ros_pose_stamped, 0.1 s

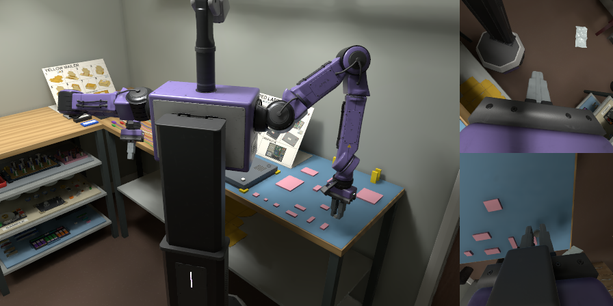R 88 -477 47, 1 0 -100, -51 -86 0, 15. L 250 422 80, -56 -9 -83, -17 99 1, 0. Base. Camera -1069 -350 840, 87 21 -45, 24 -97 1
right_pose: {position: {x: 0.0878, y: -0.4769, z: 0.0467}, orientation: {x: 0.965, y: -0.263, z: 0.003, w: 0.001}}
right_gripper: {position: 0.0153}
left_pose: {position: {x: 0.2500, y: 0.4223, z: 0.0802}, orientation: {x: 0.082, y: -0.952, z: 0.022, w: 0.295}}
left_gripper: {position: 0.0000}
base: {forward: 0.0000, left: 0.0000, turn_left: 0.000}

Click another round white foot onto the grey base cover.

right_pose: {position: {x: 0.1460, y: -0.4599, z: 0.0697}, orientation: {x: 0.965, y: -0.263, z: 0.002, w: 0.000}}
right_gripper: {position: 0.0075}
left_pose: {position: {x: 0.2502, y: 0.4230, z: 0.0798}, orientation: {x: 0.082, y: -0.952, z: 0.022, w: 0.295}}
